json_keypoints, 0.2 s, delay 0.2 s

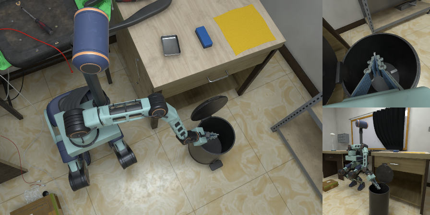R 269 686 345, 14 77 -62, 98 -18 0, 2. Camera 508 117 2010, -31 20 -93, 43 90 5
{"arm": {"points": [251.8, 594.1, 419.9, 258.1, 688.2, 345.0, 279.3, 684.3, 345.0]}}

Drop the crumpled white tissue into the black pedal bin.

{"arm": {"points": [251.6, 593.6, 417.5, 259.1, 687.7, 342.6, 278.7, 683.9, 342.5]}}
